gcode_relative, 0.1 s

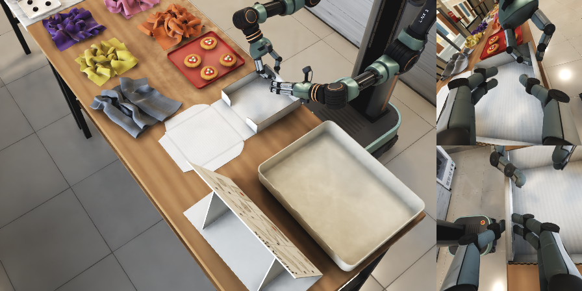R 509 -46 836, -9 66 -74, 99 0 -11, 4, tips 0 -10 142, 12 10 144, -12 12 145. L 553 27 872, 24 -89 -39, -87 -2 -49, 36, tips 0 26 145, 12 -27 146, -12 -27 147. Base. Camera 1364 824 2133, -32 -47 -82, -81 59 -3

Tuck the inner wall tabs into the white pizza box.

T1 G91 G1 X-0.5 Y0.0 Z0.3 A0.0 B0.0 C0.0 S0.0
T1 M100 (thumb) 0.0 -1.4 1.1
T2 G91 G1 X-0.1 Y0.3 Z-3.1 A0.0 B0.0 C0.0 S39.2
T2 M100 (thumb) 0.0 1.2 0.5
